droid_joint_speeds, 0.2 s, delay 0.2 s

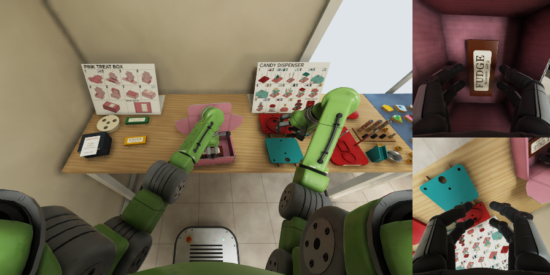R joints 27 -18 88 51 67 -136 -35, 523 -345 1066, 34 13 -93, 36 90 25, 30, tips 19 -23 147, 18 23 146, -18 23 147, -18 -23 147. L joints -26 7 68 15 35 -109 68, 529 -25 888, 1 0 -100, -99 -11 -1, 63, tips 19 40 146, 18 -40 146, -18 -40 147, -18 39 147. Torso joints 766. Base. Head 0 55. Camera 106 -2 1602, 57 0 -82, 0 -100 0

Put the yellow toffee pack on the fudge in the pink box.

[-0.01, -0.01, 0.02, 0.00, 0.00, -0.01, 0.01, 0.76, 0.000, 0.000, 0.000, 0.000, 0.000, 0.000, 0.000, 0.000, 0.000, 0.000, 0.000, 0.000, 0.23, -0.67, 0.79, 0.15, 0.23, -0.40, 0.00, 0.42, 0.000, 0.017, 0.000, 0.000, -0.018, 0.000, 0.000, -0.023, 0.000, 0.000, 0.021, 0.000, -0.003, 0.000, 0.000, 0.00, 0.00, 0.00]
